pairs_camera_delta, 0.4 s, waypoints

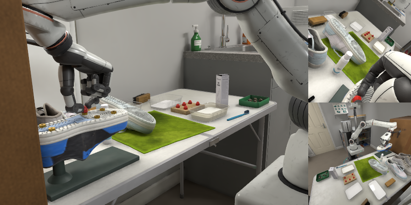R -181 22 803, 4 96 29, 53 -26 80, 2, tips 24 49 155, 26 81 157, 9 63 89, -15 60 80, -31 59 72. Base. Camera 1072, -3 -97 -24

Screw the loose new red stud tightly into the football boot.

position x=+0 y=-6 z=+1 rotation rx=-0.9 ry=-18.3 rz=-5.2 grip=+3 thumb thumb_x=+0 thumb_y=-3 thumb_z=+0 index index_x=+0 index_y=+1 index_z=+0 middle middle_x=+0 middle_y=+0 middle_z=+0 ring ring_x=+0 ring_y=+0 ring_z=+0 little little_x=+1 little_y=+0 little_z=+0 | base forward=+0 left=+0 turn_left=+0.0
